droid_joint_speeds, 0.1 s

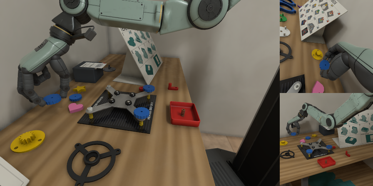R joints 10 40 56 24 -67 -43, 799 -39 96, 0 -1 -100, 87 49 0, 39, tips 20 26 148, 31 83 149, 9 84 149, -13 51 68. Torso joints 664. Camera 611 375 317, -16 -86 -48, -99 17 2

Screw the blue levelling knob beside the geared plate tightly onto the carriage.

[0.17, -0.05, 0.20, 0.50, -0.88, -1.29, 0.79, 0.000, 0.000, 0.000, 0.000, 0.000, 0.000, 0.000, 0.000, 0.000, 0.000, 0.000, 0.000, 0.000]
